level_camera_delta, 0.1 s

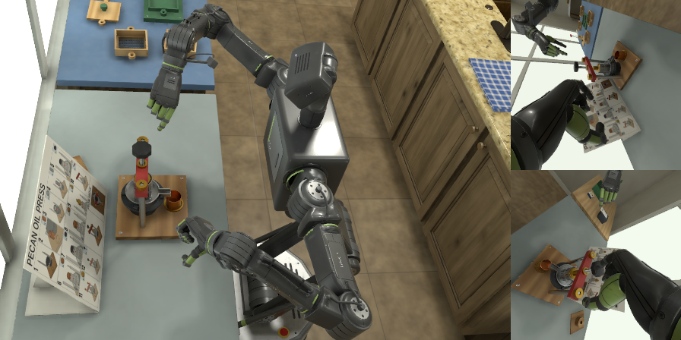R -102 1107 1080, -28 96 -3, 5 -1 -100, 44, tips 15 6 124, 15 87 126, 6 43 74, -10 40 66, -22 40 59. L -9 1155 690, -62 78 -6, 11 1 -99, 33, tips 15 -14 109, 16 -81 110, 6 -43 74, -10 -40 66, -21 -39 60. Base. Camera 1447, 11 77 63, 99 -15 0

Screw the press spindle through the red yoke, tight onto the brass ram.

R520492539500495510501t499499500i500500500m500500500r500500500l500500500 L499500499500500500501t500500500i500500501m500500499r500500500l501500499 B500500500
